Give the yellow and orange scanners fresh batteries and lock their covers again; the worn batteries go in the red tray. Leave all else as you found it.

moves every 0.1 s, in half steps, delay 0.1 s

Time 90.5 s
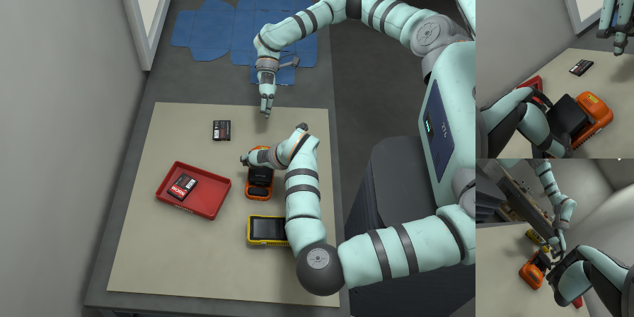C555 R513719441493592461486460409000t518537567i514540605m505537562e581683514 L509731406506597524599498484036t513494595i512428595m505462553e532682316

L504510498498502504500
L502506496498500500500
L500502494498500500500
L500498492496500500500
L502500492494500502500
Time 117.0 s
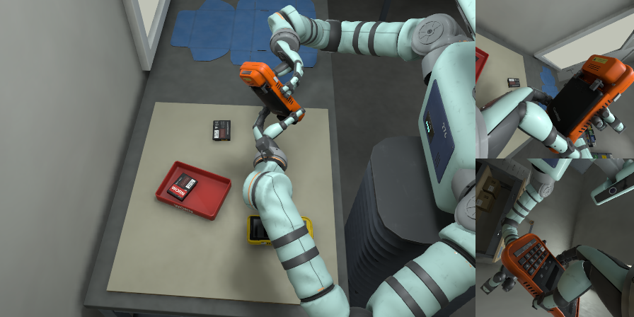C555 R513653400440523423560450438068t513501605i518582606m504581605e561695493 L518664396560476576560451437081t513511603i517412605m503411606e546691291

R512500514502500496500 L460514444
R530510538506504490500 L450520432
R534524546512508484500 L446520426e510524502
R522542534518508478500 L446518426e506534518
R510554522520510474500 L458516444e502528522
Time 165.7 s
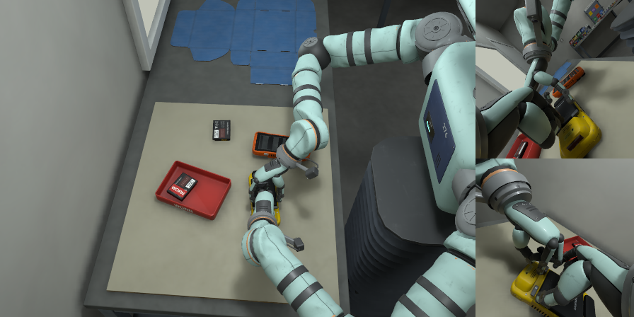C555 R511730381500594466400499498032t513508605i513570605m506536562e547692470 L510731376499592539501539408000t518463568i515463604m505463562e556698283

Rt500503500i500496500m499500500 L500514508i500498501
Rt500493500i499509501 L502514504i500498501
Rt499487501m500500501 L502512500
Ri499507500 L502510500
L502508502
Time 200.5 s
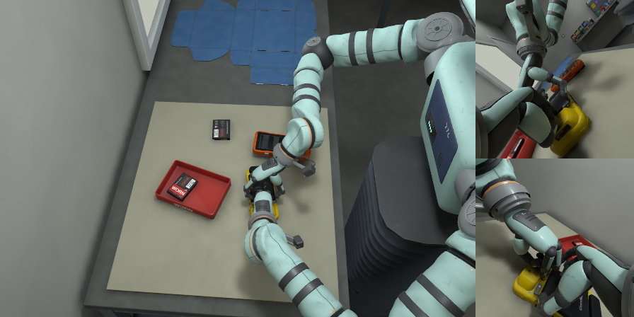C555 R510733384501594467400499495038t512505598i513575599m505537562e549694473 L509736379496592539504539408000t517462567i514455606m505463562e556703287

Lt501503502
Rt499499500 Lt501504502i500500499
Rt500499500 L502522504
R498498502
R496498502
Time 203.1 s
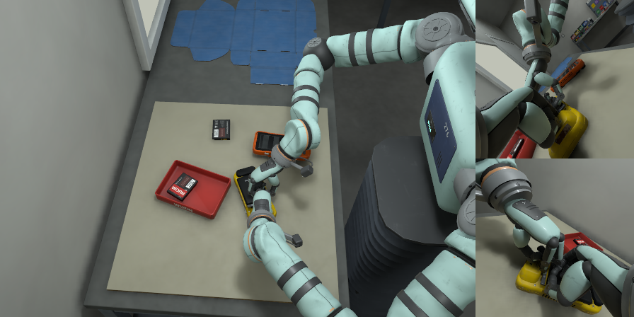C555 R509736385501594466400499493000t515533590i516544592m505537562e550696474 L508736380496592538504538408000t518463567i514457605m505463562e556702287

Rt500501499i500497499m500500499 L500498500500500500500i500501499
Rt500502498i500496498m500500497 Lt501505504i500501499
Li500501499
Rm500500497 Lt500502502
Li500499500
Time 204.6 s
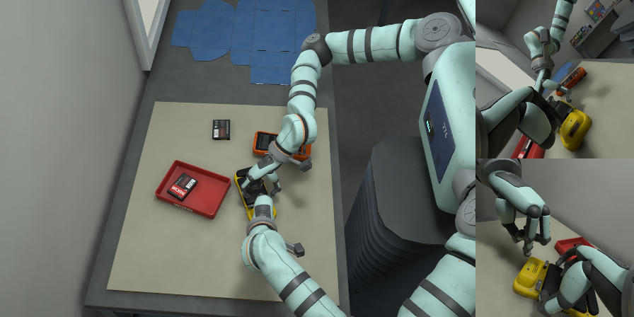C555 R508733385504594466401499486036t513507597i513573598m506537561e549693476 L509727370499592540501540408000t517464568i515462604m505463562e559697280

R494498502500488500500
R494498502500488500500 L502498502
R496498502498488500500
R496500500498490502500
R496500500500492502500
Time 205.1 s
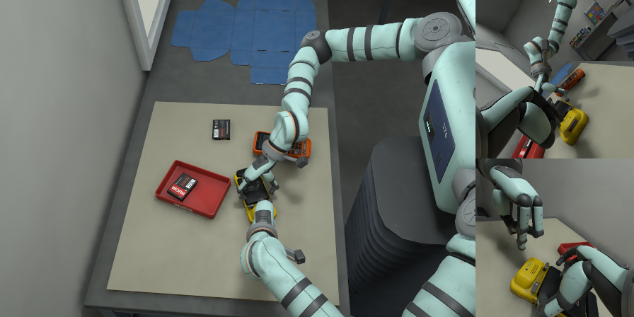C555 R506733385508594467403499475040t513504597i513575598m506537563e549691477 L509726367500592540501540408000t517463567i515460605m505463562e560696278

hold
R502496502
hold
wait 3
R504498500
R508498500
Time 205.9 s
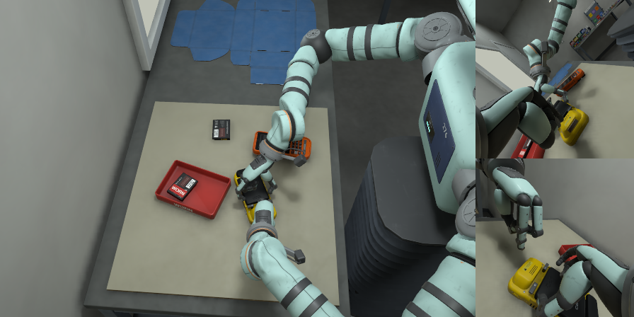C555 R505733385508594467404498471040t513504597i513575598m506537563e549691477 L509726367500592540501540408000t517463567i515460605m505463562e560696278

R506498500
hold
hold
R500504500500498498500
R500510500
R500510502
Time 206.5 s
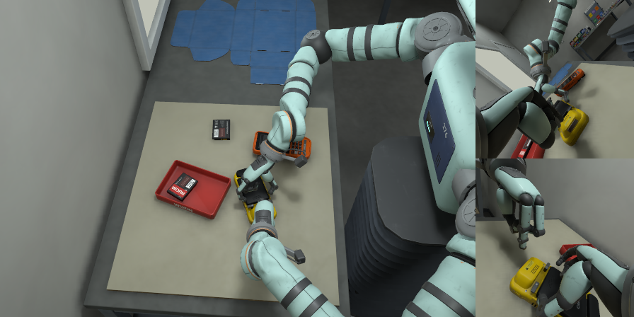C555 R505734384509594467404499471040t513504597i513575598m506537563e549691476 L509726367500592540501540408000t517463567i515460605m505463562e560696278

R500508502
R502504502
R504502502
hold
R502500500
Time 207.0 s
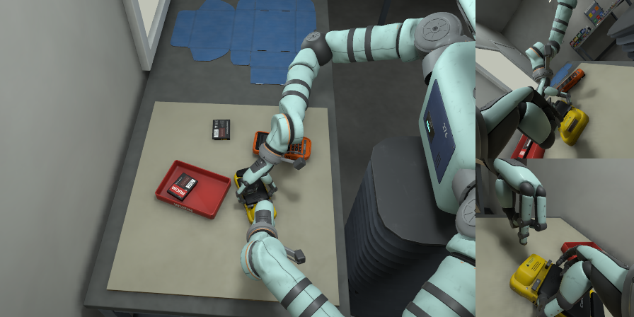C555 R505736385509594467404499470040t513504597i513575598m506537563e550692476 L509726367500592540501540408000t517463567i515460605m505463562e560696278

Rt500502500i500497500
Rt500506500i501494500m500500498
hold
Rm500500497
Ri500495500
Rm500500498
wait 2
R506500498502506500500
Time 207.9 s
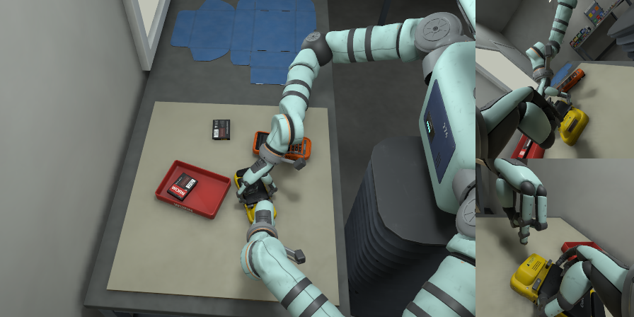C555 R505736385509594467404499470039t513504597i513573597m506537559e550692476 L509726367500592540501540408000t517463567i515460605m505463562e560696278

R508500498502512500500
R510500496500514500500
R512500494500516498500
R514502494500516498500
R514502496500516500500 L502496502
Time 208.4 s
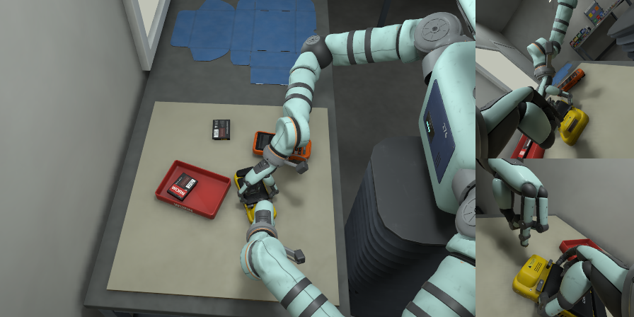C555 R506736384506594467402499480036t512507597i513575597m506537558e550694474 L509726367500592540501540408000t517463567i515460605m505463562e560696278

R516502496500514500500i501492500 L502500514
R516500494500514500500t501503500i500491500m500500499e498506488 L502504528
R514500494500516498500t501504500i500490500 L500506532498500500500
R510502496500514498500t501506499i500490499m500500498 L500506532
R508502498500508500500i500489499 L502510528
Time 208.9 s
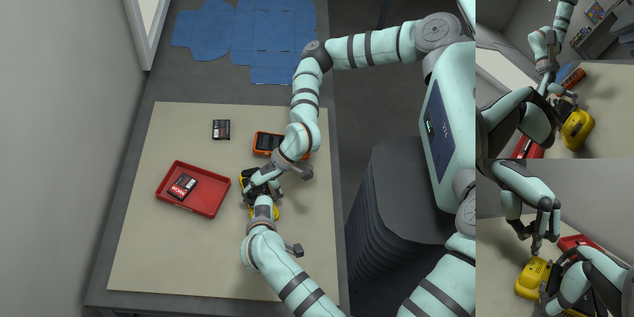C555 R509736383501594466400499494037t511507597i513575597m506537558e550696472 L509728372500592539501539408000t517463567i515460605m505463562e557697281

R506500498500504500500t502507499i500488499 L502512524
Rt503509500i500487499m500500499 L502506516
Rt503510499m500501498
Rt503511499i501486498
R504502500
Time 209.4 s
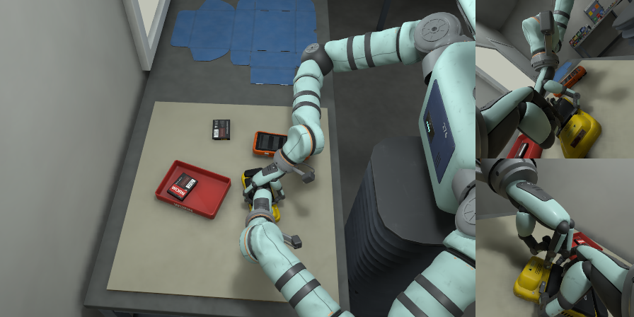C555 R509736382500594466400499498037t512507596i513574597m506537556e550697471 L509730377500592539501539408000t517463567i515460605m505463562e556699285

Rt502512499i501485498m500500499
Rt501510500i500487499
Rt501503503i500493502m500499503
Rt501495505i499502504m500499506
Rt501492504i499505504m500499507
Rt501490503
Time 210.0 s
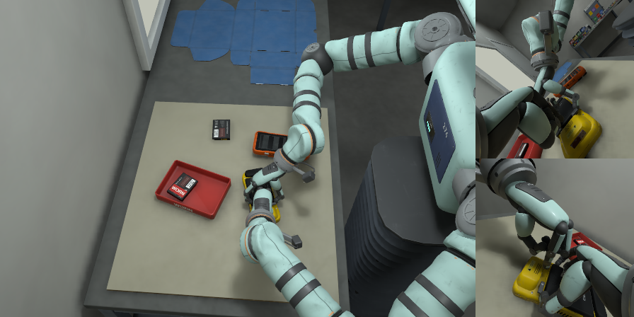C555 R510736382500594466400499498035t512508599i513575600m506536558e550697471 L509730377500592539501539408000t517463567i515460605m505463562e556699285

Rt500491502i500503502m499500503
R502494502t500497500
R502482506t500501500i500499501
R500478508500496500500i500498500
R498480508500486500500t500501500
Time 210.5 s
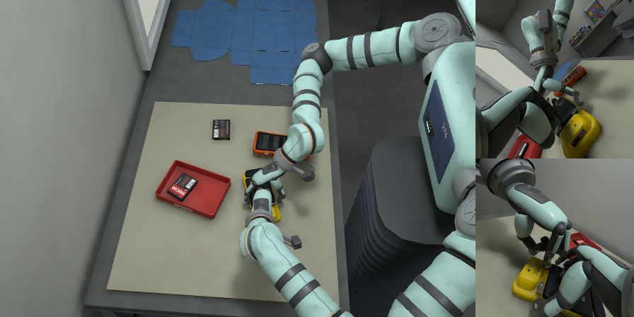C555 R510735383500594466400499498046t512500601i513580603m505536562e549697471 L509730377500592539501539408000t517463567i515460605m505463562e556699285

R496482506498478498500i500499499
R496484506498476498500
R498488506500482500500
R500492504
hold
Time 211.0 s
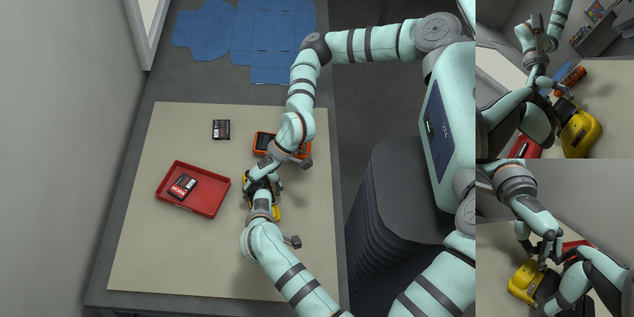C555 R509732384506594467402500481045t513500601i513579602m505536562e549692475 L509730377500592539501539408000t517463567i515460605m505463562e556699285

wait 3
Rt501497502i500503502
Rt501494503i500507503
Rt501492502i500508502
Rt499493500i500506500
hold
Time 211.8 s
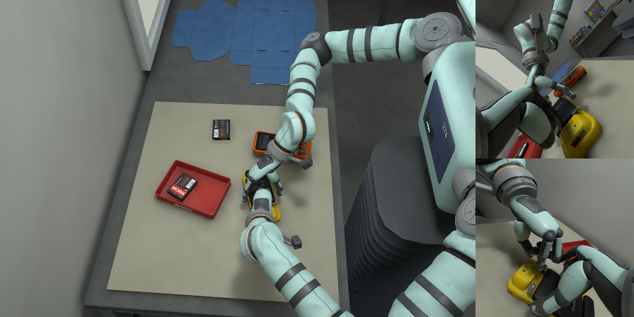C555 R508731384507594467402500481055t513494604i513587604m505536562e549692475 L509730377500592539501539408000t517463567i515460605m505463562e556699285

hold
Rt500499500
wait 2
R502498500t500511501i500495501 L504498504500490502500
R504498500t500516501i500489501 L504498506500482502500
Rt500514501i500488501 L504498508500480500500
Rt500511500i500487500 L504500508500480500500
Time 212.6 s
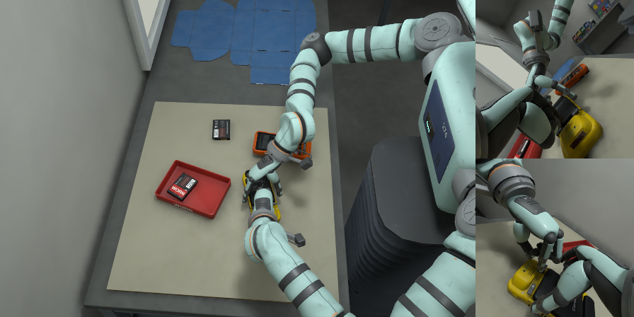C555 R509731384507594467402500481048t513499604i513583605m505536562e549692475 L509730377496592539507539408000t517463567i515460605m505463562e557699283

Rt500506500i500494500 L504506506500486500500
Rt500504500i500494500 L502512502
Rt500503500 L502514502
R502498500t501509499i501491500m501500498 L502514502
Rt500501500i500497500m501500500 L502512500
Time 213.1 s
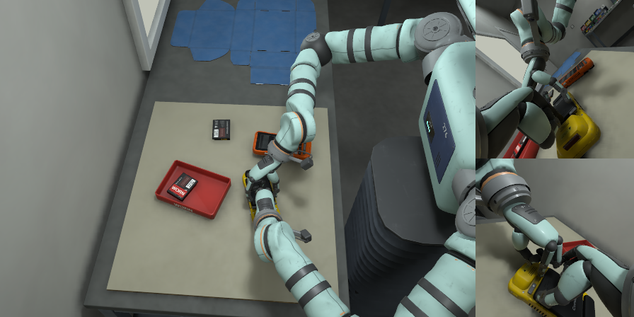C555 R509731384507594467402500481031t513510605i513570605m505536562e549692475 L509733378493592538517539409000t517463567i515460605m505463562e558700283

Rt500498500i500501500 L502510500
Rm500500501 L502508502
L502506502
L502506502
L502510504
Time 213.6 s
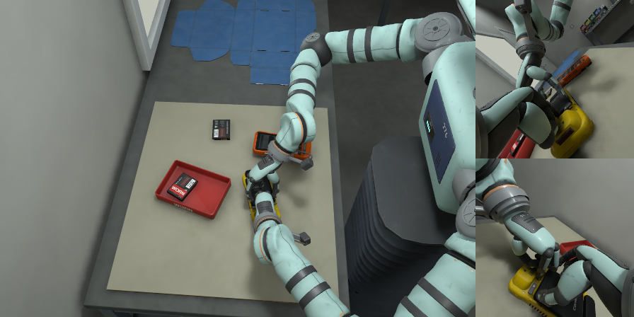C555 R509731384506594467402500481030t513511604i513569605m506536562e549692475 L509736378493592539516539409000t517463567i515460604m505463562e559702283

L502514504i499499500
L502518504
L502520504i499498501
L502522506i500499500
Li499498501
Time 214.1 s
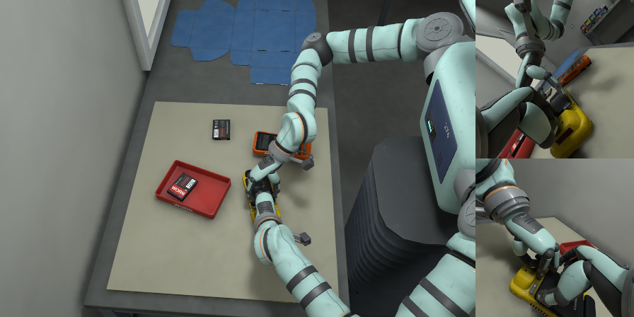C555 R509731384506594467402500481030t513510604i513569605m505536562e549692475 L509736378492592539516540410000t517463567i515460604m505463562e559702284

Lt501500501
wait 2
Li500499500
hold
R496496504 Li499500500
Lt500501500i500499501
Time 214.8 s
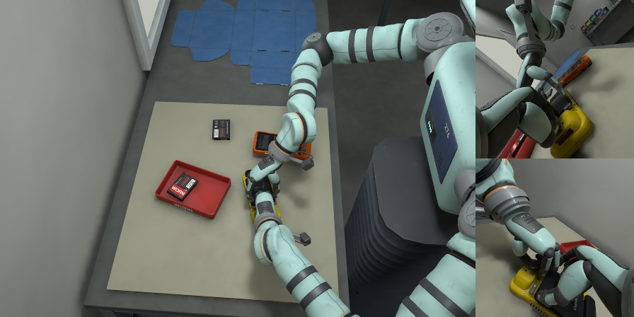C555 R509731384506594467402500481030t513510604i513569605m505536562e549692475 L509736379493592540516540410000t518462568i515460604m505463562e559703284

Li500499500
Li499498501
L502522504i499497501
Lt499501501
R498506500
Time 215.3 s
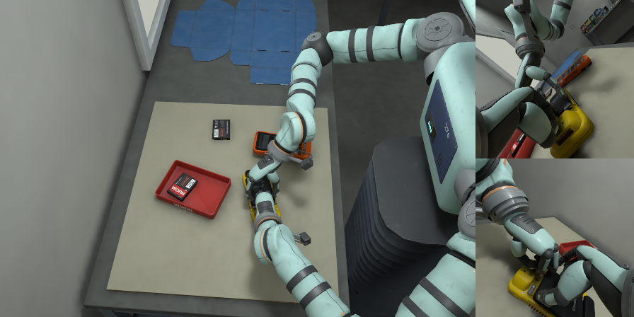C555 R509731384506594467402500481030t513510604i513569605m505536562e549692475 L509736379493592539516540410000t518463567i515461604m505463562e559702284

R498514498 Li499497501
R500514500498502500500
R500512502 Li499497501
R500510502500500500500
R500512502t500501500i500498500
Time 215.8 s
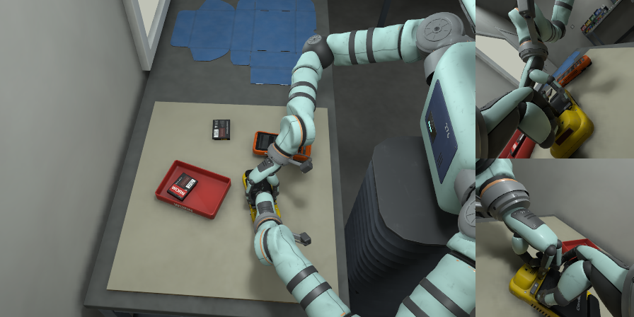C555 R509734383506594466402500482030t513510604i513569605m505536562e550694475 L509736378492592539516540410000t518463567i515461604m505463562e559703284

Ri500495500 Li499496501
hold
Rt499510499i500491499
Rt502534491i503469491m500500498 Li499495501
Rt505552477i507452476m500500497 Li499496501
Rt507557469i509447468
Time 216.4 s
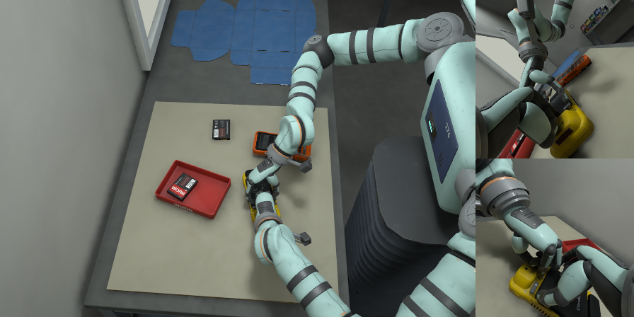C555 R509734383507594466402500481030t513510604i513568605m505536561e549694474 L509736378492592539517539410000t518463567i515461604m505463562e559702284

R500504502m500500497
R498498502 Lt500502502
R496492502m500500497
R496488502
R494484502
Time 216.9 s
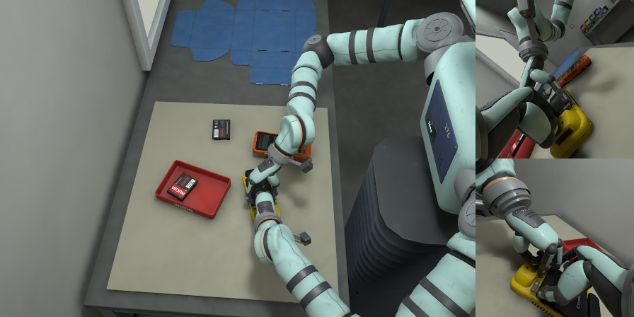C555 R509734383507594467402501481028t514513605i513570605m505536557e549694475 L509736378493592539516539410000t518463567i515461604m505463562e559702284

R494480504t507553468m500500497
R496480504 Li499495501
R500490502t506532476i507467476 L502522504
Rt500483508i498513506m500500506
R502492502t501485508i498509506m500500509
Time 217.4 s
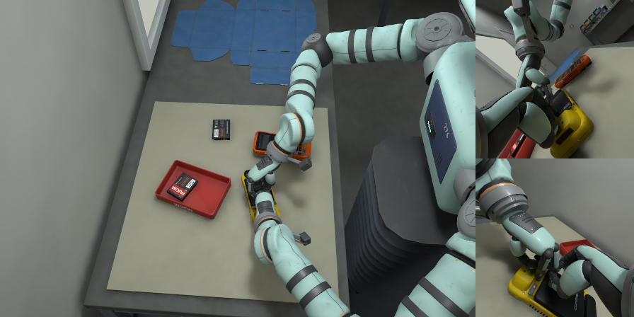C555 R508732384507594467402500482000t511541597i515544600m506536554e549693475 L509736379492592539516539410000t518463567i515461604m505463563e559702284

Ri498505504
Rt500493502
Rt500497501i500494500
Rt500500501i501492499 L500498502500500500500i499494501m501500499
Rt500504500i501491499
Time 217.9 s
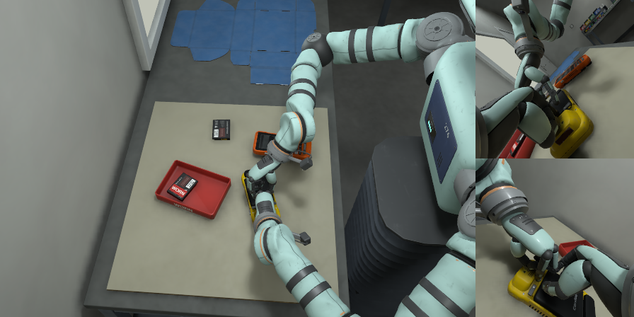C555 R508731384506594466402500482007t513525604i513552606m506536563e549692475 L509736378492592538516539409000t518463567i514460604m505463562e559702284

Rt500505500i501492499 Lt500502502i499494501
Rt500506500i501492499 Lt500501501
Rt500505500 Lm500500501
Rt500498500i501498498 L500500502t500500501
R508496500500498500500t500491500i500505497 L498494502500498498500i499494501
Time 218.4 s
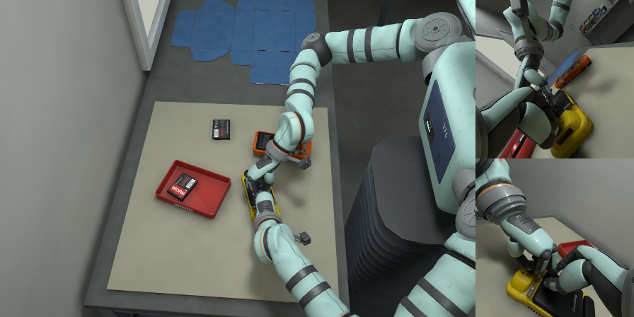C555 R508731384506594466402500482000t513532605i513551607m506536563e549692475 L509736379492592539516539409000t518464568i514460605m505464562e559702283

R510494502500496502500t500485500i500513496 L498490502500496498500i499494501m500499501
R508494502t500483500i500520496 Lt500499499i499494501
Rt500482500i500523498 L502496502i500499500
Ri500513501 Li500501500
Ri500504502 Li500501500
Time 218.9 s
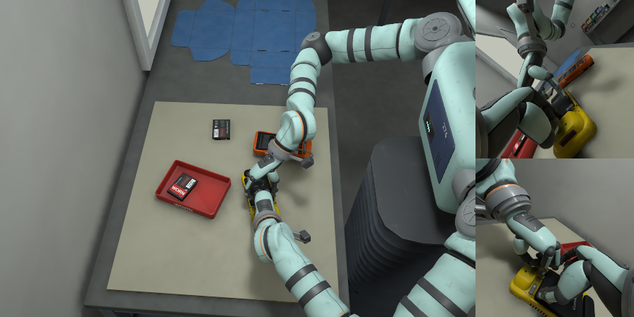C555 R509731384506594466402499480032t513511605i513573603m506536563e549692476 L508735379492592538517539410000t518463568i514459605m505463563e558701283

Ri500498502
hold
R504500500
hold
hold
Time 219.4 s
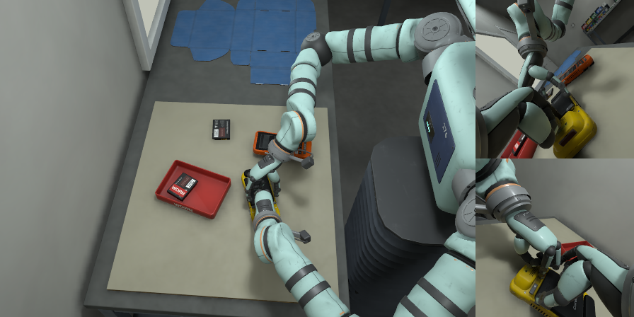C555 R509731384506594467402499480037t513506605i513573605m506536563e549692476 L508735379492592538518539410000t518463568i514459605m505463563e558701283

hold
Rt500499500i500501501
Rt500495500i500505501
Rt500490500i500511500
Rt500486499i500513498
Rt500489498i500509498
hold
Rt500497499
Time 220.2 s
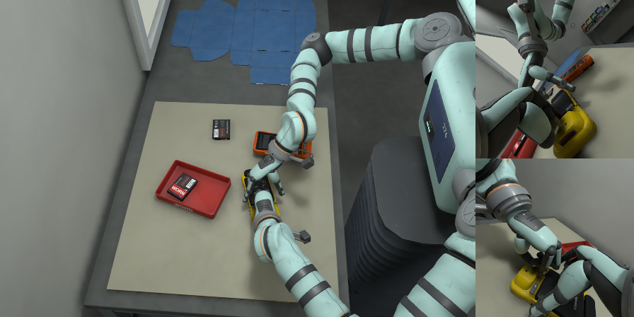C555 R509731384506594467402499480057t513492604i513587605m506536563e549692476 L508735379492592538518539410000t518463568i514459605m505463563e558701283

hold
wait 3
R500500502t500509500i500495501 L504494502
R498504502t500513497i500490498
R498504502t500512494i500488494 L502500502
Ri500494494 L502506502
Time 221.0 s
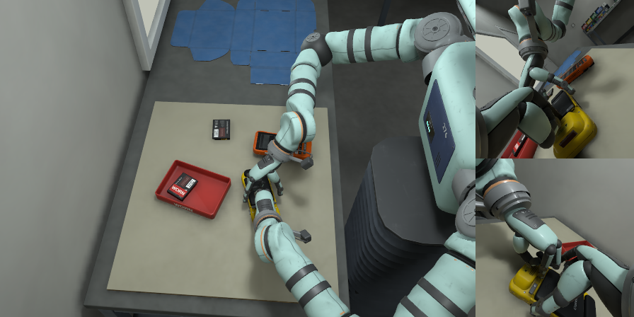C555 R509732384506594467402499480050t513497603i513582605m506536563e549693476 L509735379492592538518539410000t518463568i514459605m505463563e558701283

R502500500t500503495i500497494 L502508500
R504504500t501512498i501489499m500500499 L502508500
Rt500501498i500499498 L502510502i500501500
L502514504
L502518504i500502499
